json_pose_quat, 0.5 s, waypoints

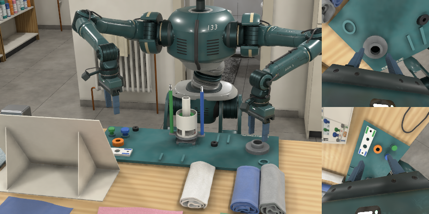R 508 -255 175, 0 1 -100, -77 -64 -1, 66. L 458 268 77, 0 -1 -100, -75 -67 0, 63. Base. Camera 2061 303 886, -89 -22 -40, -22 98 -4
{"right": {"position": [0.508, -0.255, 0.175], "rotation": [0.004, -0.905, 0.426, 0.002], "gripper": 0.066}, "left": {"position": [0.458, 0.268, 0.077], "rotation": [0.002, 0.913, -0.408, 0.003], "gripper": 0.063}, "base": [0.000, 0.000, 0.000]}

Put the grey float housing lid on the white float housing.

{"right": {"position": [0.512, -0.266, 0.165], "rotation": [0.003, -0.905, 0.426, 0.000]}, "left": {"position": [0.459, 0.268, 0.077]}, "base": [-0.001, 0.000, 0.000]}
